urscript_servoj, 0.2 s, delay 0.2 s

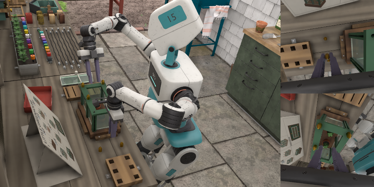R joints 124 36 -106 88 -42 80 -59, 449 -77 222, -11 43 -89, -95 -31 -4, 34. L joints 129 47 -119 116 -66 81 -111, 394 209 104, -1 0 -100, 16 -99 0, 17. Torso joints 298. Base. Camera 614 1207 1079, -26 -77 -58, -96 24 11
servoj([2.1638, 0.6203, -1.8500, 1.5371, -0.7248, 1.3956, -1.0327]) # right
rq_move(187) # right
servoj([2.2520, 0.8185, -2.0853, 2.0168, -1.1539, 1.4070, -1.9351]) # left
rq_move(222) # left
set_torso([0.298])
set_base([0.000, 0.000, 0.0000])

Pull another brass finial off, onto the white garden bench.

servoj([2.2017, 0.4399, -1.8671, 1.4391, -0.8104, 1.5100, -1.1184]) # right
servoj([2.1039, 0.8099, -2.1714, 2.0684, -1.3343, 1.2403, -1.8695]) # left
rq_move(255) # left
set_torso([0.299])
set_base([0.000, 0.000, 0.0003])
